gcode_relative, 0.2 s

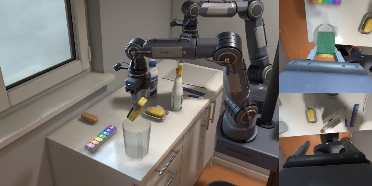R 370 72 317, 0 0 -100, 0 -100 0, 110. L 389 469 243, -7 0 -100, 0 -100 0, 51. Camera -127 1298 813, 47 -75 -47, -85 -53 0

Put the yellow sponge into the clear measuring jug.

T2 G91 G1 X0.4 Y2.3 Z-0.8 A-0.1 B0.7 C0.3 S49.0
